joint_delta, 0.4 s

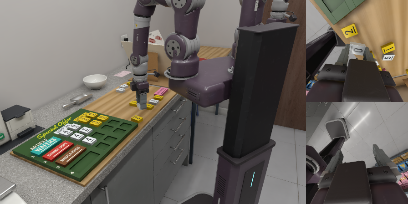R joints 82 -6 10 131 0 45 -82, 95 -432 1222, 0 0 -100, 0 -100 0, 94. L joints 17 -6 77 100 4 9 59, 272 250 991, 0 -1 -100, 98 -18 0, 45. Torso joints 876. Base. Camera -610 729 1493, 76 -47 -44, -53 -85 -2

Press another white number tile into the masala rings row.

R501496507496500501499500 L747555426485463536465490
